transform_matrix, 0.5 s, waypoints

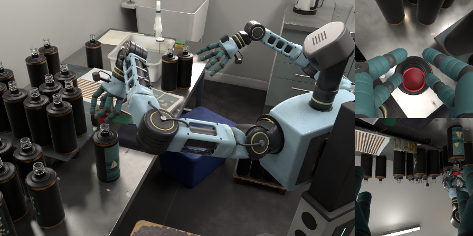R 525 103 325, 22 80 -56, -96 26 0, 112, tips 19 -66 131, 19 66 131, -19 66 131, -19 -66 131. L 409 568 275, -7 56 -82, 99 13 0, 17, tips 19 18 130, 19 -15 129, -19 -22 131, -19 22 131. Camera -479 790 885, 72 -41 -57, -47 -88 5
right matrix: -0.144 -0.965 0.220 0.525 -0.539 0.263 0.800 0.103 -0.830 -0.003 -0.558 0.325; gripper: 0.112; thumb: 0.019 -0.066 0.131; index: 0.019 0.066 0.131; middle: -0.019 0.066 0.131; ring: -0.019 -0.066 0.131
left matrix: -0.107 0.992 -0.068 0.409 0.817 0.127 0.563 0.568 0.567 0.005 -0.824 0.275; gripper: 0.017; thumb: 0.019 0.018 0.130; index: 0.019 -0.015 0.129; middle: -0.019 -0.022 0.131; ring: -0.019 0.022 0.131

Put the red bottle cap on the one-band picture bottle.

left matrix: -0.107 0.992 -0.069 0.411 0.817 0.127 0.563 0.569 0.567 0.004 -0.824 0.255; index: 0.019 -0.016 0.129; middle: -0.019 -0.016 0.130; ring: -0.019 0.015 0.129
